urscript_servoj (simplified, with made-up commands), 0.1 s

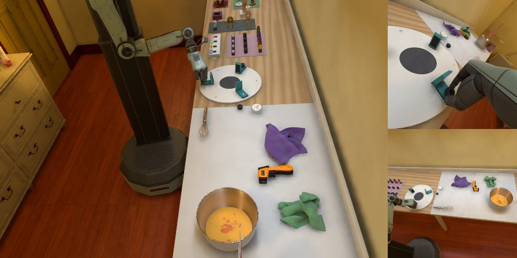R joints -96 1 94 -37 -92 83, 160 429 34, 0 -1 -100, 98 19 0, 12, tips 20 34 149, 21 77 151, 8 54 85, -13 51 75. Torso joints 834. Base. Camera 1620 338 1074, -72 -1 -70, 12 98 -14
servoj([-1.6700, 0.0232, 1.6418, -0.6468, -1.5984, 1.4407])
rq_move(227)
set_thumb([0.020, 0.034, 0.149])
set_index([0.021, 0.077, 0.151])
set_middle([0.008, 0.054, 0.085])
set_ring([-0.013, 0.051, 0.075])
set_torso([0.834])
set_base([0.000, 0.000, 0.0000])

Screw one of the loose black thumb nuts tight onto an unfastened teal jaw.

servoj([-1.6700, 0.0255, 1.6403, -0.6459, -1.5993, 1.4416])
rq_move(212)
set_thumb([0.021, 0.028, 0.149])
set_index([0.021, 0.081, 0.151])
set_middle([0.008, 0.054, 0.084])
set_base([0.000, 0.000, 0.0002])
